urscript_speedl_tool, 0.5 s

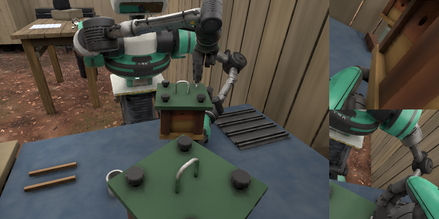R 109 241 616, 0 100 1, 14 -1 99, 19, tips 15 29 124, 24 63 126, 6 63 125, -10 44 56, -22 42 51. L 65 455 565, -91 30 -28, -29 0 96, 78, tips 15 2 124, 24 -91 125, 6 -91 126, -10 -43 56, -22 -42 51. Base. Camera 513, 0 51 86, 100 0 0

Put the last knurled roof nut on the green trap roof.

speedl(in_tool([-0.002, 0.000, 0.009, 0.00, 0.00, -0.01]), a=5) # right
rq_move(244) # right
set_thumb([0.000, 0.000, 0.000]) # right
set_index([0.000, 0.000, 0.000]) # right
set_middle([0.000, 0.000, 0.000]) # right
set_ring([0.000, 0.000, 0.000]) # right
set_little([0.000, 0.000, 0.000]) # right
speedl(in_tool([0.000, 0.000, 0.000, 0.00, 0.00, 0.00]), a=5) # left
rq_move(86) # left
set_thumb([0.000, 0.000, 0.000]) # left
set_index([0.000, 0.000, 0.000]) # left
set_middle([0.000, 0.000, 0.000]) # left
set_ring([0.000, 0.000, 0.000]) # left
set_little([0.000, 0.000, 0.000]) # left
set_base([0.000, 0.000, 0.000])
